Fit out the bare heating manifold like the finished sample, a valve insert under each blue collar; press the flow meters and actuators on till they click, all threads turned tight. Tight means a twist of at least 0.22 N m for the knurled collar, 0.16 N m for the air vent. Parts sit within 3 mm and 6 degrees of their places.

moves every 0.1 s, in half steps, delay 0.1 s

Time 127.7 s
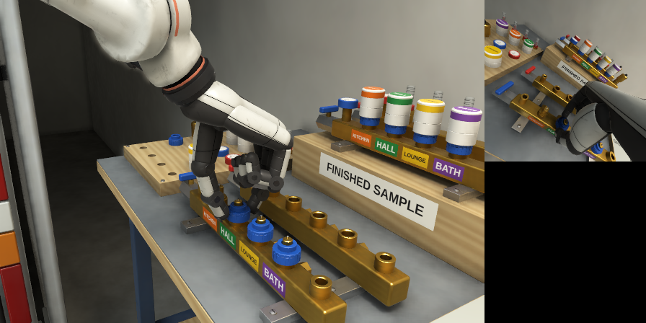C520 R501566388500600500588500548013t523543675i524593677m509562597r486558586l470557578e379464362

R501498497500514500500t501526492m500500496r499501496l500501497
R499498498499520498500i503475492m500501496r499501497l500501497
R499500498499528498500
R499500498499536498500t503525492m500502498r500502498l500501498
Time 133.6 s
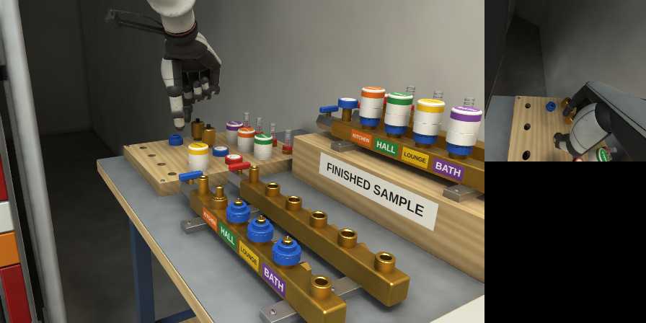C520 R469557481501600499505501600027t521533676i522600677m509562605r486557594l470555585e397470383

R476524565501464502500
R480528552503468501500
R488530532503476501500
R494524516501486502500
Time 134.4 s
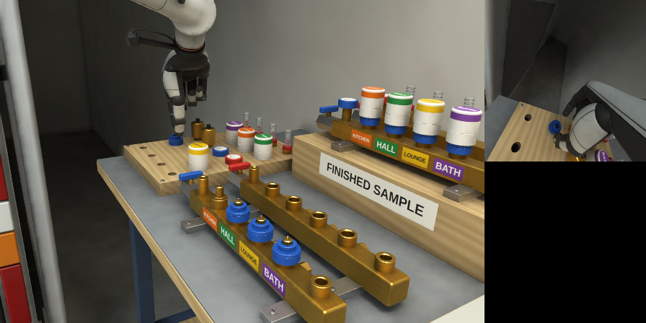C520 R464565495501600500475500597027t521533676i522600677m509562605r486557594l470555585e406477394

R499504498
R495520496500498500500
R494530495
R497530495
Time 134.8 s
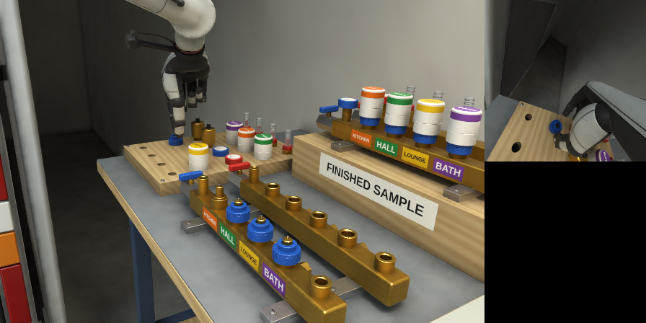C520 R464567495501600500475500597027t521533676i522600677m509562605r486557594l470555585e406477394

R498520497
R499508498501500502500
hold
R501498497
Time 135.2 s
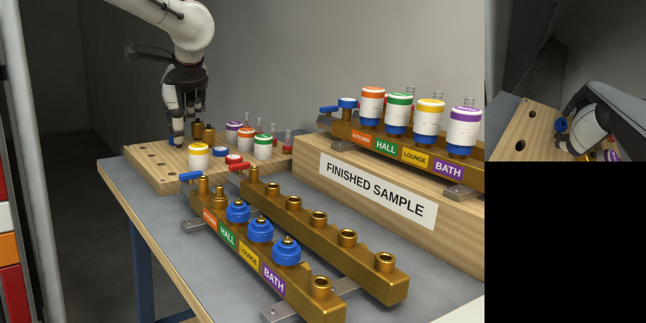C520 R463572495500600500474500597027t521533676i522600677m509562605r486557594l470555585e407478395

Rt500505500i499497500
hold
Rt500504500
Rt500504500i500497500
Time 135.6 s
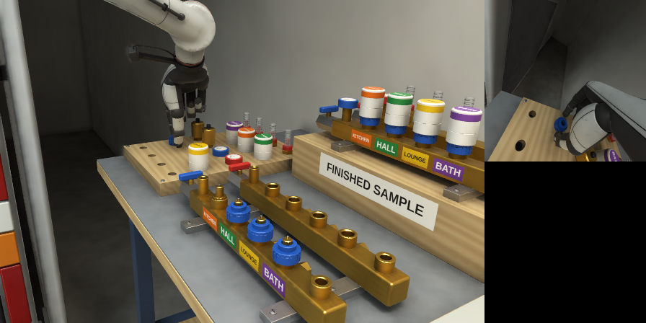C520 R463572495500600500474500597022t521537676i521598678m509562605r486557594l470555585e407478395

Ri500497500
Rt500504500i500497500
Rt500504500i500496500
Rt500504500
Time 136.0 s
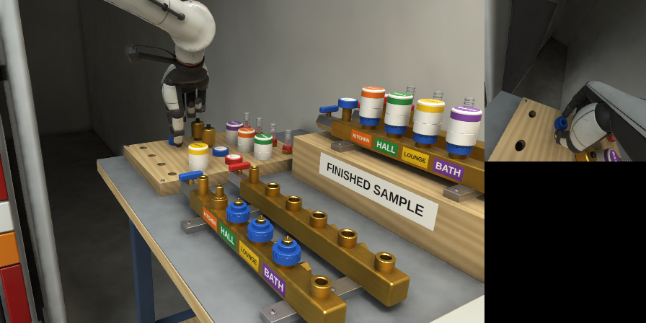C520 R463572495500600500474500597017t521541677i521596678m509562605r486557594l470555585e407478395

Rt500501500i500498500
Rt500507498i501493498m500500497r500500497l500501497
Rt501512497i502488497m500499495r500500496l501501496
Rt501513496i502487497r500500496
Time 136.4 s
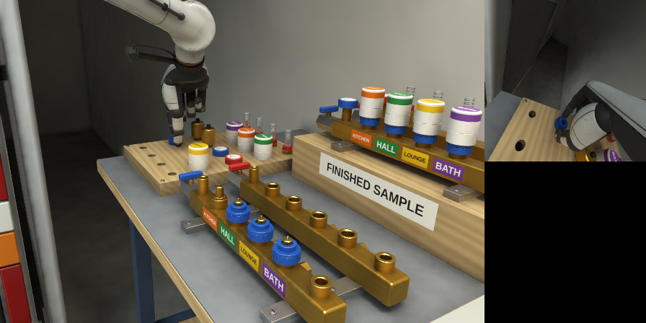C520 R463572495500600500474500597014t521543677i522594678m509562603r486557592l470556583e407478395

Rt501514496i502486497m500500495r500500496l501501496
Rm500500496r500500496
Rm500500496r500500496l501501497
Rm500500496r500501496l500501497
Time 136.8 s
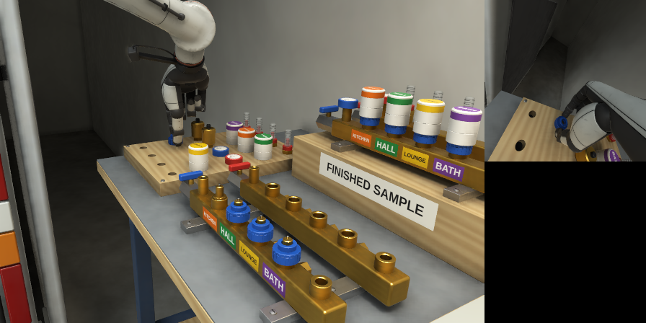C520 R463572495500600500474500597013t522544676i522594678m509562598r486557588l470557579e407478395

Rm500500496r500501496l500501497
Rm500500496r499501496l500501497
Rm500501496r499501497l500501497
R499498496
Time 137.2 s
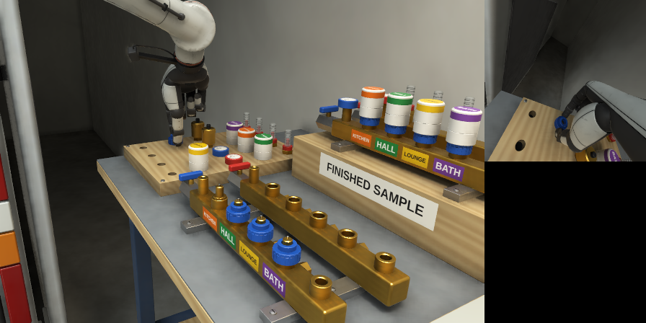C520 R463572495500600500474500597013t522544676i522594678m509562592r486558582l470558574e407478395

R501498494m500502498r500502498
hold
hold
Rr499502499
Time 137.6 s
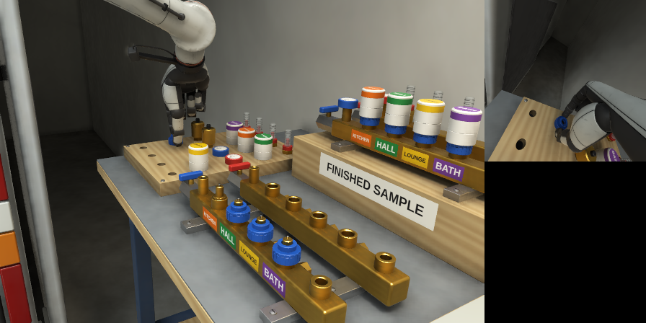C520 R464572494500600500474500597014t522544676i522594678m509564589r486560580l469559573e407478394

R499494498
R501478497
R502456492500502500500
R507438475500504500500
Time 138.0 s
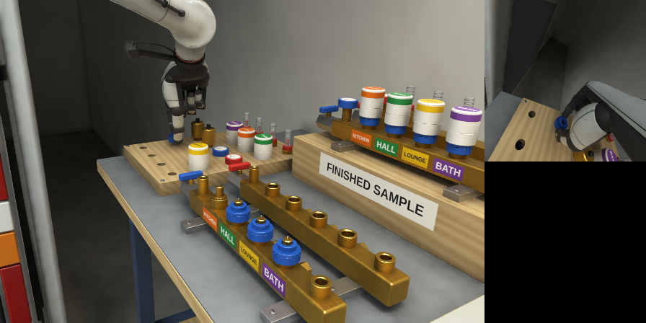C520 R464568494500600500475500597014t522544676i522594678m509564589r485561580l469559573e406477393

R513432455500506500500
R522440429500506500500
R528452413500506500500
R531466401498508501500
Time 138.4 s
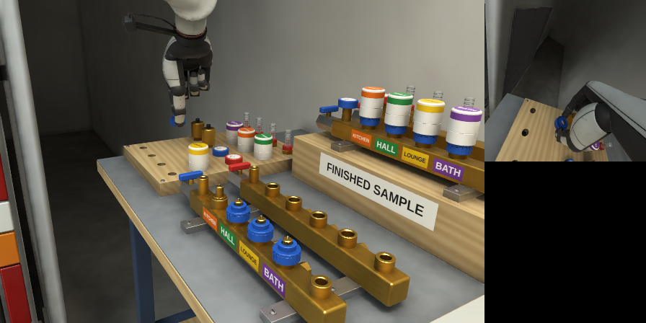C520 R467556483500600501479499598014t522544676i522594678m509564589r485561580l469559573e403473387

R532478395498508501500
R532488395498508501500
R531492394498508501500
R531496394498508501500
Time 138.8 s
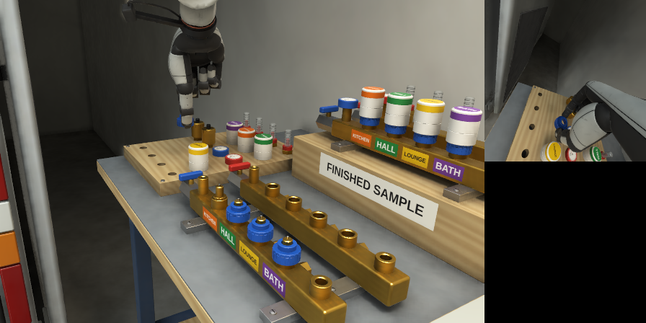C520 R474552461500600501485499599014t522544676i522594678m509564589r485561580l469559573e398469377

R533500392496506501500
R533500392496506501500
R533500392498508501500
R531502394498508501500
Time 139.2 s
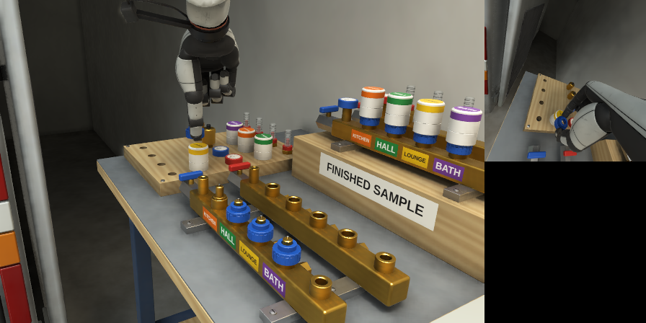C520 R483552436500600502491498600014t522544676i522594678m509564589r485561580l469559573e395467369

R531504394496508501500
R532504395496508501500
R532506395498508501500
R530508406498506501500
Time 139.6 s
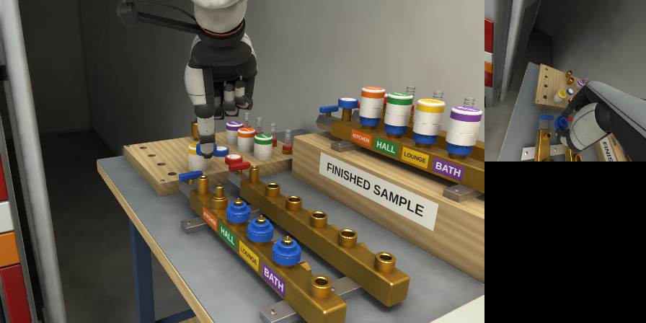C520 R489552416500600501497499600014t522544676i522594678m509564589r485561580l469559573e396467366

R525510420497504499500
R518514444497504499500
R510516462
R505512482
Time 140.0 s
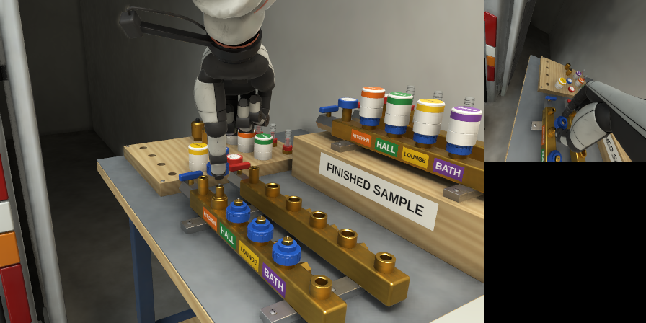C520 R494555401500600501500499600014t522544676i522594678m509564589r485561580l469559573e399468363

R501504494
hold
hold
hold
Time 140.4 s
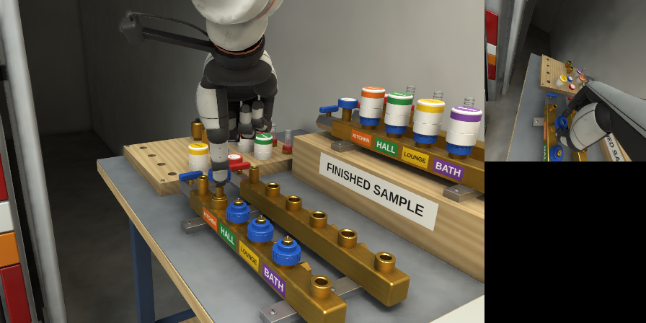C520 R494556400500600501500499600014t522544676i522594678m509564589r485561580l469559573e399468362

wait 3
R497506502
R495516503
R496522501
R497520499
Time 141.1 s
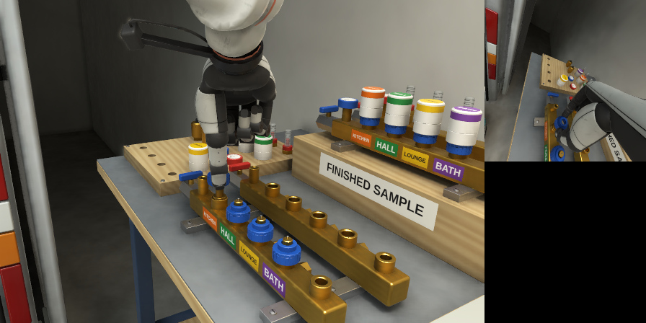C520 R494559400500600500500500600014t522544676i522594678m509564589r485561580l469559573e400468363

R497520499
R498520501
R500518500
R497514499500506500500
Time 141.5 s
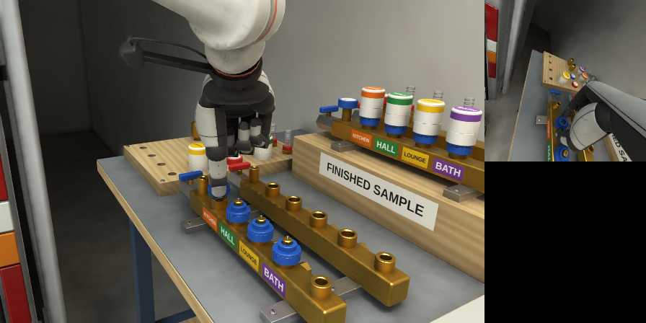C520 R494563400500600500500500600014t522544676i522594678m509564589r485561580l469559573e401468363

R497508499500530500500
R497500499500554500500
R496500501499568498500
R496500501499570498500t503514497
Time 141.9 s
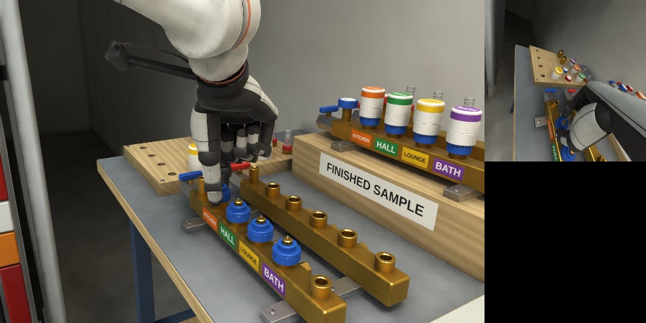C520 R494564400499600500527500596014t521543676i522593678m509564589r485561580l469559573e395467362

R496500501499568498500
R497500499499568498500
R496500501498562497500
R496502501498550497500
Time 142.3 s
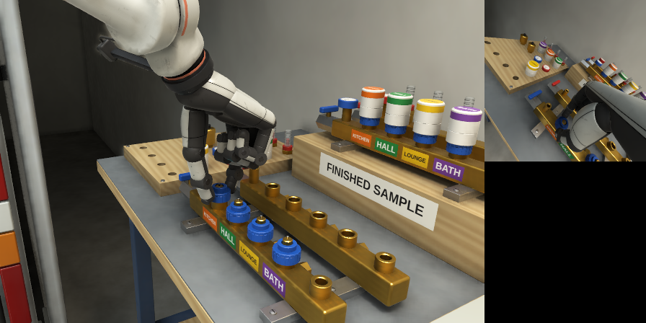C520 R493564400499600501571500571014t521543676i522593678m509564589r485561580l469559573e380464362

R497502502499544498500
R498500501499530498500
R498500501
hold
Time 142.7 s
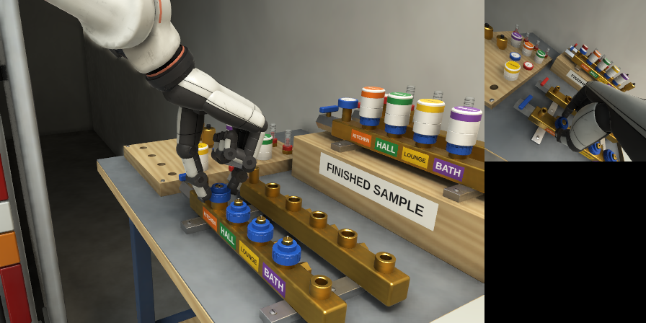C520 R493564400500600500587500549014t522543676i522593678m509564589r485561580l469559573e372464361

hold
Rt502507498i501492498
R497502499t500501500i500499500
R492502496t500499500i500501500
R487502487t500498500i500501500
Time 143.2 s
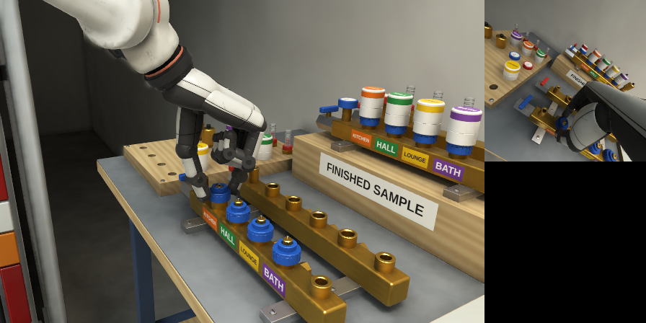C520 R493564400500600500587500550015t521543677i522595678m509564589r485561580l469559573e372464361

R483504465t500497500i500501500
R481504445t500497500
R469504444t500490500i501499499m500499505r500499502l501498503
R453502464t500488500i502500498m500498510r500499505l500499505
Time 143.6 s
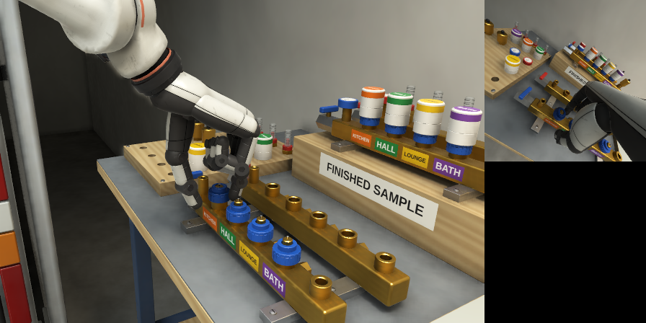C520 R490565393501600500587499550024t521540677i520606679m509564589r485561580l469559573e368464361

R443500495t500490500i502502498m500497511r500498505l501496506
R445500523m499500508r500498509l501498507
R464500549m499500506l501499506
R490502560i501505501r500499506
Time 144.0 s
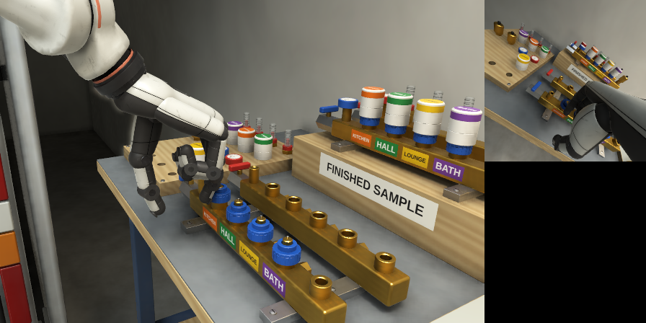C520 R480565392501600501587499549033t521528677i522603676m509562602r486558589l469555581e358465360

R522502550i500506501r500500503l501500502
R544500533i500507502m500500501r500499502
R554500504
R549500476i499504501r500500501l500500501
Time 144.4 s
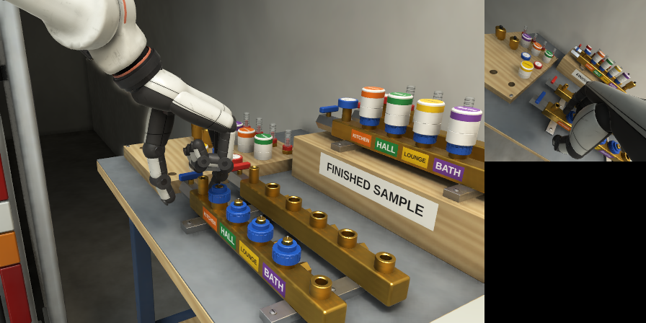C520 R486565401500600500587501550036t521528677i523609678m509561605r486557593l470555584e366464360

R533498453
R509496443
R482496449i499496500
R459498465i499494499
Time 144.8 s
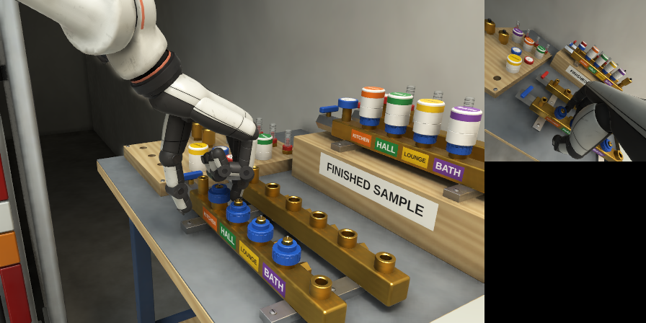C520 R489565391500600500587500550038t521528677i521613679m509561605r486557594l469555585e367464361

R446500496i500493499
R445500523i501493499
R464500549i502495500
R490502563i502500501m500501501
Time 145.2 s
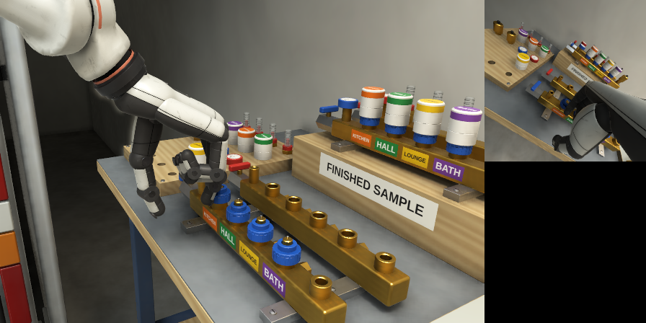C520 R480565392501600501587499549033t521528677i521604677m509561605r486557594l469555585e358465360

R522502553i501503501
R543500534i500505501
R554500504i499506501
R552500477i499506500
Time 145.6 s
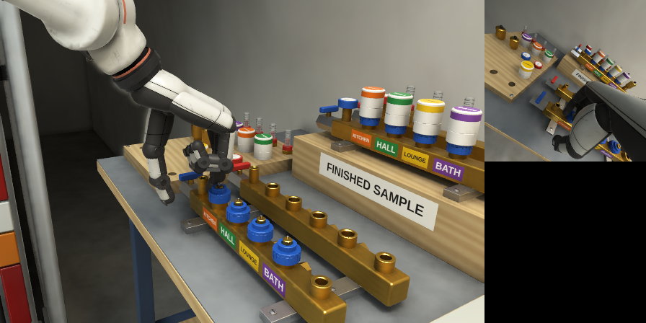C520 R484565402500600500587500550033t521528677i523603678m509562606r486557594l469555585e363465359

R535498452i498505500
R511498442
R481498448i499496500
R459498465i499494499
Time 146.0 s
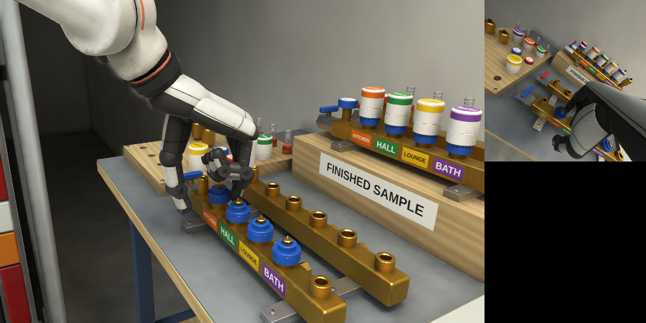C520 R490565393500600500587500550038t521528677i521613678m509562606r486557594l469555585e369464361

R445498494i500493499
R445500523i501492499
R465500548i502495500
R491500562i502500501
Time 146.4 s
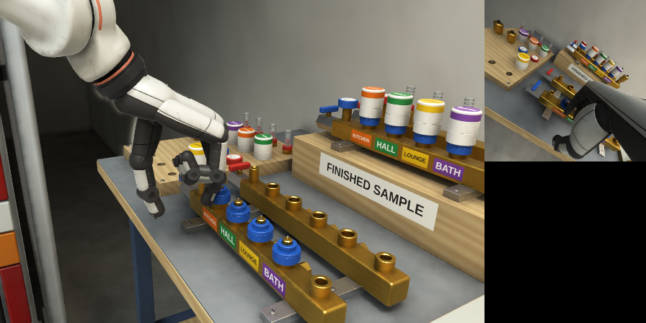C520 R479565394501600500587499549033t521528677i521602677m509562605r486557594l469555585e357465359

R522500553
R543500534i500505501
R553500503i499507501
R551500479i499508500
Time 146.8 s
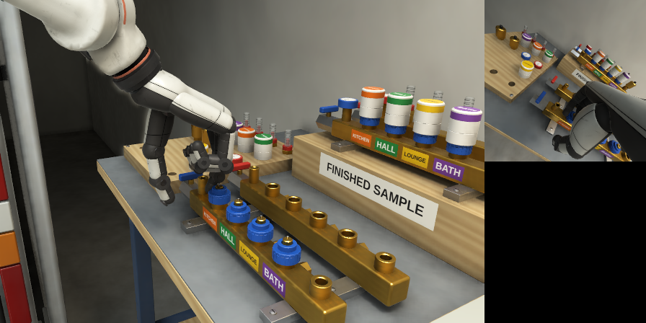C520 R484566402500600500587500550033t521528677i523602678m509562606r486557594l469555585e363464359

R535498476i498505500
Ri498500500
Ri499498500
hold
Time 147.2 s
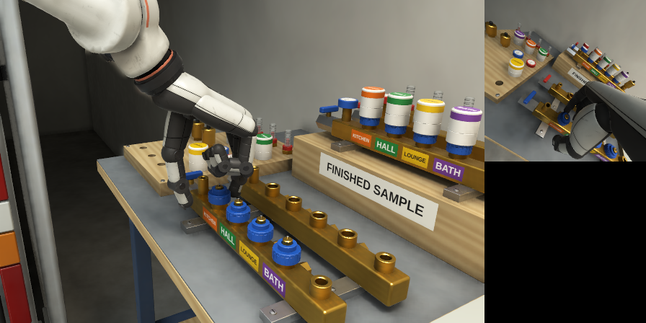C520 R490565399500600500587500550037t521528677i521611678m509562606r486557594l469555585e369464361

R499500496i500497499
R502498474i500496499
R499498452
R479498451i500494500
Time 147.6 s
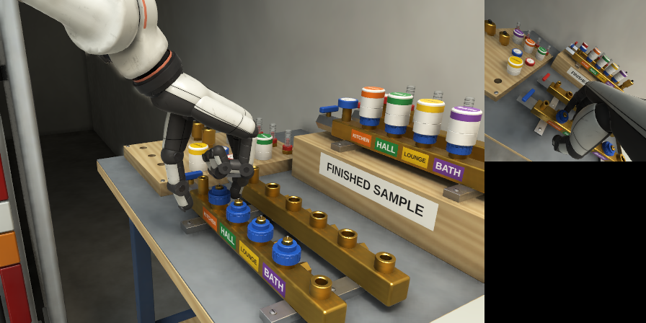C520 R490565395500600500587500550038t521528677i521612678m509562606r486557594l469555585e369464361

R457500466i500493500
R445500494
R445500523i502493500
R465500548i502495500
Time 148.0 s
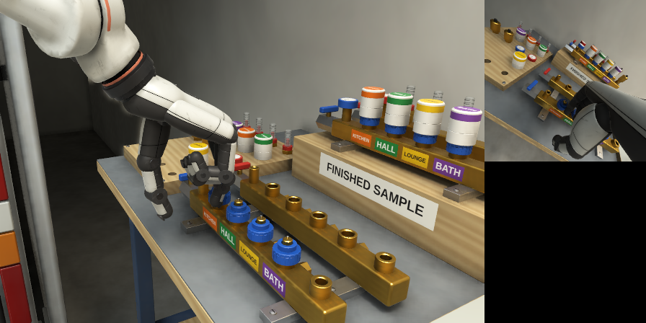C520 R482565390501600500587499549034t521528677i520605678m509562605r486557594l469555585e361465361

R490502560i502500500
R521502551
R543500534i500504500
R550500502i499504501
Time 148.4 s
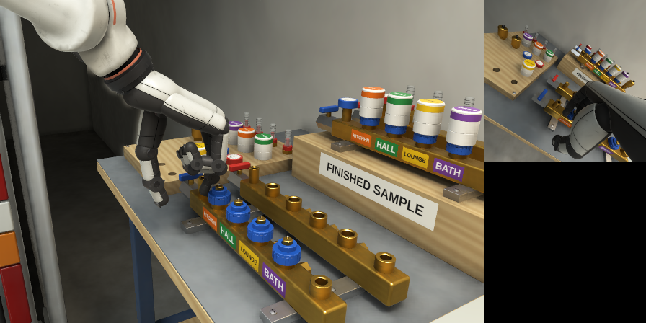C520 R483566402500600500587500550032t521528677i523601677m509562606r486557594l469555585e363464359

R548500474i498506501
R534498450
R514500439
R494500456i499495499
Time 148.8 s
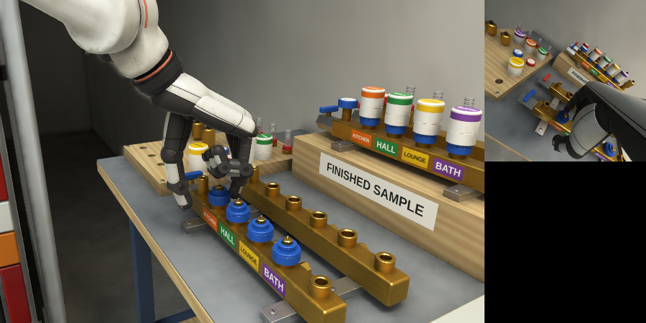C520 R490565394500600500587500550038t521528677i521612679m509562606r486557594l469555585e369464361

R484500477i499494499
R482500488i500494499
R480500489i501494500
R480500489i501494500
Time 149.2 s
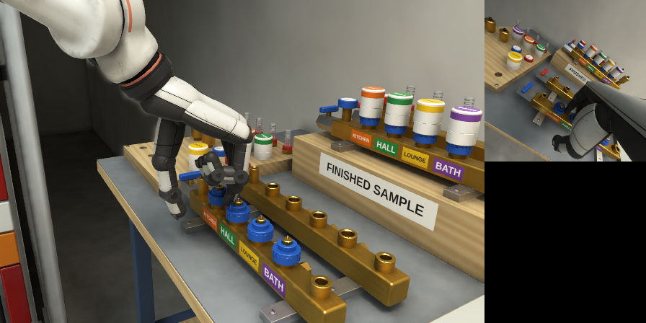C520 R488566390501600500587499549036t521528677i520609678m509562606r486557594l469555585e366464361

R477500494i501495500
R465500509i501495500
R455498526i502495500
R467500547
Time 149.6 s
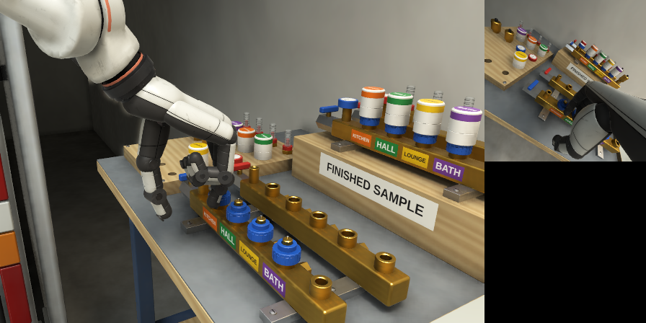C520 R482566390501600500587499549033t521528677i520603678m509562605r486557594l469555585e361465360

R492500556i501500500
R521500549i500502500
R540500531i499504500
R550500502
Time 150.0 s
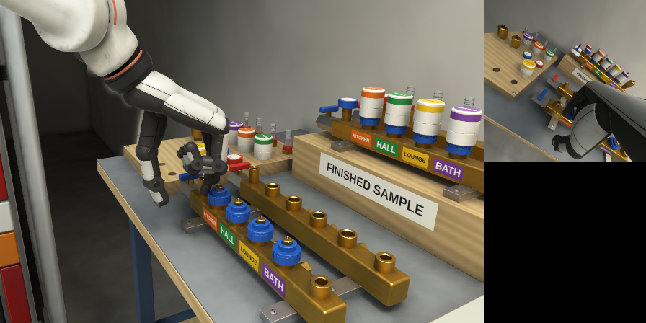C520 R482566401500600500587500550033t521528677i522601678m509562606r486557594l469555585e360465359

R550498473i498505500
R534498443
R507500425
R476500437i499493500
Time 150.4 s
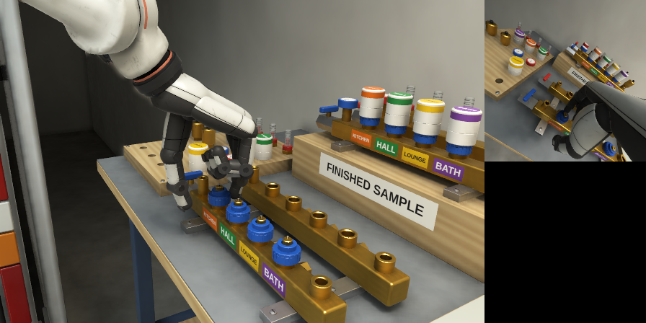C520 R490566395500600500586500550038t521528677i521613678m509562606r486557594l469555585e369464361

R456500460i500492500
R450498501i500496500
R453500534i501499500
R473500560
